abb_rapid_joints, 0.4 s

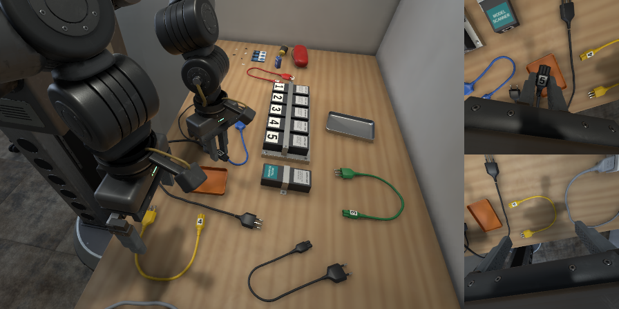R joints 137 48 -124 120 -78 28 156, 440 -349 218, 0 0 -100, 0 -100 0, 110. L joints 109 -17 -104 77 -71 16 151, 492 -126 123, 10 -7 -99, -57 -82 0, 20. Torso joints 649. Camera 594 -527 581, -11 65 -75, 98 19 1
T_ROB_R: MoveAbsJ [137.4,47.5,-124.0,120.2,-77.8,27.8,156.3], vmax, fine, tool0;
T_ROB_R: g_MoveTo 110.0;
T_ROB_L: MoveAbsJ [109.5,-16.8,-103.9,76.8,-71.5,16.3,151.0], vmax, fine, tool0;
T_ROB_L: g_MoveTo 20.2;
Set_torso [648.7];

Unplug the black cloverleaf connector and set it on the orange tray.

T_ROB_R: MoveAbsJ [137.3,47.4,-124.0,120.0,-77.7,27.8,156.2], vmax, fine, tool0;
T_ROB_L: MoveAbsJ [105.7,-20.1,-102.4,81.8,-72.6,10.5,166.7], vmax, fine, tool0;
T_ROB_L: g_MoveTo 0.0;
